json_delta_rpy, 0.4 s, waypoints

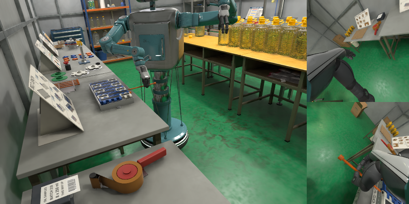R 470 68 884, -9 -15 -98, 73 66 -17, 0, tips 18 36 106, 19 53 108, 7 44 68. L 304 500 1189, 0 0 -100, -97 -25 0, 96, tips 15 26 116, 21 -120 116, 4 -119 117. Base. Camera 1589 582 1365, -83 -35 -43, -35 93 -8

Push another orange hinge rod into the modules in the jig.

{"right": {"position": {"x": 5.4, "y": -6.1, "z": -0.1}, "rotation": {"roll": -0.4, "pitch": 0.0, "yaw": 0.3}, "thumb": {"thumb_x": 0.5, "thumb_y": 2.5, "thumb_z": -1.0}, "index": {"index_x": -0.3, "index_y": -1.3, "index_z": -0.6}, "middle": {"middle_x": -0.1, "middle_y": 0.0, "middle_z": 0.5}}, "left": {"position": {"x": 0.0, "y": 0.3, "z": 0.1}, "rotation": {"roll": 0.0, "pitch": 0.0, "yaw": -0.1}, "thumb": {"thumb_x": -0.4, "thumb_y": 0.2, "thumb_z": 0.0}, "index": {"index_x": -0.1, "index_y": -0.4, "index_z": 0.1}, "middle": {"middle_x": 0.1, "middle_y": 0.4, "middle_z": -0.1}}}
